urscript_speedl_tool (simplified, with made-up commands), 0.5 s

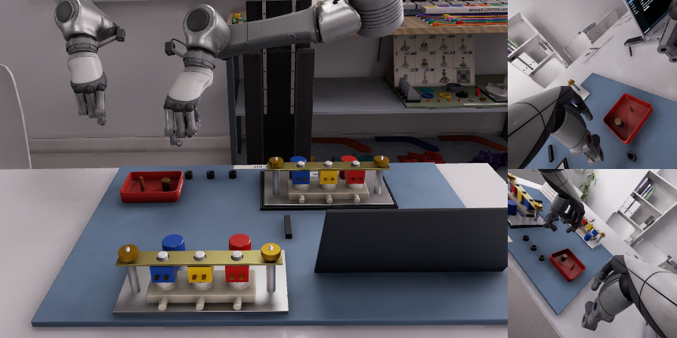R -347 377 924, 0 100 0, 28 0 -96, 12, tips 16 31 122, 18 71 124, 7 47 80, -11 43 71. L -152 389 837, -1 100 -1, 31 1 95, 17, tips 16 -27 122, 18 -74 123, 7 -47 79, -11 -44 70. Base. Camera 518, -1 48 88, 100 2 0

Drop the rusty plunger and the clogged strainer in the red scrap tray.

right: speedl(in_tool([0.000, 0.000, 0.000, 0.00, 0.00, 0.00]), a=5)
right: rq_move(226)
right: set_thumb([0.000, 0.000, 0.000])
right: set_index([0.000, 0.000, 0.000])
right: set_middle([0.000, 0.000, 0.000])
right: set_ring([0.000, 0.000, 0.000])
left: speedl(in_tool([-0.133, 0.111, -0.080, 0.00, 0.00, 0.00]), a=5)
left: rq_move(213)
left: set_thumb([0.000, 0.000, 0.000])
left: set_index([0.000, 0.000, 0.000])
left: set_middle([0.000, 0.000, 0.002])
left: set_ring([0.000, 0.000, 0.000])
set_base([0.000, 0.000, 0.000])
